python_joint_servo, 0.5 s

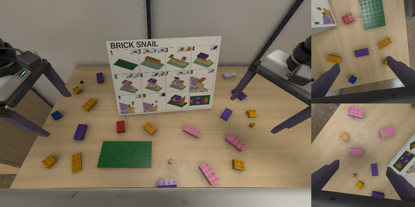R joints 62 66 -47 125 -90 110 -68, 359 -299 179, 0 0 -100, 84 54 0, 128. L joints 115 70 -107 124 -80 90 -42, 361 300 179, 0 0 -100, -100 8 0, 128. Torso joints 323. Base. Head 0 54. Camera 143 0 522, 58 0 -81, 0 -100 0
right.servo_j([1.087, 1.147, -0.827, 2.174, -1.563, 1.923, -1.189])
right.gripper.move(0.128)
left.servo_j([2.001, 1.230, -1.876, 2.173, -1.399, 1.574, -0.726])
left.gripper.move(0.128)
torso.move(0.323)
base.move(0.000, 0.000, 0.000)
head.move(-0.004, 0.948)

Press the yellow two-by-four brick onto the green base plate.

right.servo_j([1.107, 1.220, -0.891, 2.224, -1.514, 1.849, -1.274])
right.gripper.move(0.088)
left.servo_j([1.958, 1.171, -1.885, 2.074, -1.421, 1.537, -0.832])
left.gripper.move(0.088)
head.move(-0.003, 0.949)
